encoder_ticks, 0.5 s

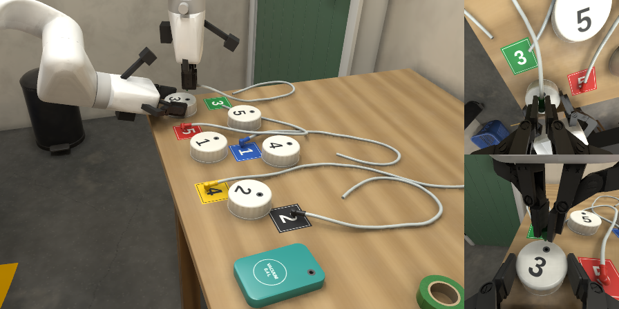R joints 92 57 -57 105 -97 18 160, 597 57 29, 95 -1 -32, -1 -100 0, 73. L joints 30 38 -6 77 4 65 -2, 635 49 85, 0 0 -100, -43 -90 0, 10. Camera 355 -819 503, 34 75 -57, 92 -40 2
3096,2696,1396,3245,942,2250,3874,73,2389,2480,1985,2927,2090,2788,2030,10

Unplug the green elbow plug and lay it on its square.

3095,2695,1395,3245,948,2245,3865,88,2368,2517,1991,2873,2092,2792,1991,0
